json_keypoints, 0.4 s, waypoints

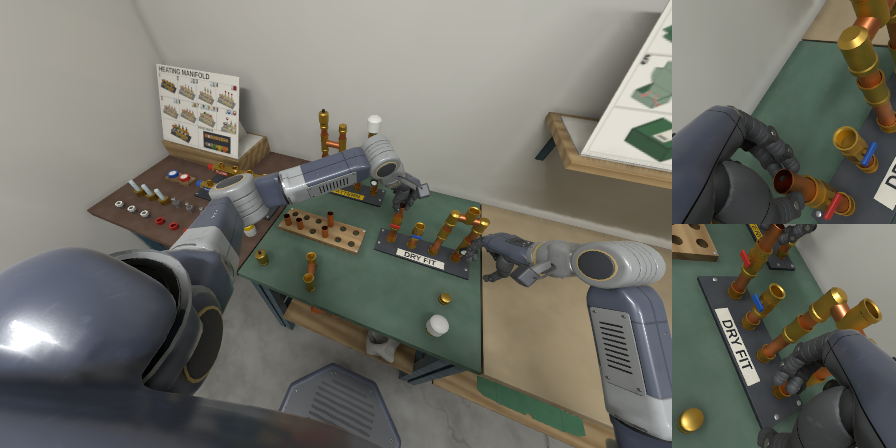R 481 -201 954, 0 1 -100, 79 61 1, 39, tips 15 20 124, 24 74 126, 7 74 125, -10 40 66, -21 39 59. L 593 19 972, -1 -1 -100, -87 50 0, 15, tips 15 -31 124, 23 -61 125, 6 -61 125, -10 -43 56, -22 -42 51. Base. Head 22 51. Camera 105 28 1446, 59 24 -77, 37 -93 0
{"right": {"points": [481.0, -201.4, 1074.4, 457.9, -218.8, 954.3, 504.7, -182.9, 954.6], "thumb": [15.5, 20.1, 124.2], "index": [23.9, 73.9, 125.7], "middle": [6.6, 74.1, 125.2], "ring": [-9.8, 40.4, 65.6], "little": [-21.2, 38.8, 59.3]}, "left": {"points": [593.7, 20.6, 1091.6, 578.0, 27.6, 971.6, 608.0, 10.2, 971.7], "thumb": [14.7, -31.1, 123.8], "index": [23.3, -60.8, 125.2], "middle": [5.9, -60.6, 124.9], "ring": [-10.0, -43.4, 55.9], "little": [-22.1, -41.6, 50.6]}, "base": [0.0, 0.0, 0.000], "head": [0.381, 0.884]}

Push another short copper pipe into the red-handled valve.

{"right": {"points": [481.2, -201.4, 1074.1, 462.0, -215.7, 954.0, 500.8, -186.0, 954.3], "thumb": [15.5, 24.6, 123.7], "index": [23.4, 70.4, 125.2], "middle": [6.6, 71.6, 124.7], "ring": [-9.8, 40.5, 65.4], "little": [-20.9, 38.7, 59.2]}, "left": {"points": [593.7, 20.5, 1090.8, 578.1, 27.3, 970.8, 607.5, 10.4, 970.8], "thumb": [14.8, -29.8, 123.8], "index": [23.3, -61.3, 125.2], "middle": [5.7, -61.2, 124.9], "ring": [-10.1, -43.6, 55.8], "little": [-21.7, -41.6, 50.5]}, "base": [0.0, 0.1, 0.000]}
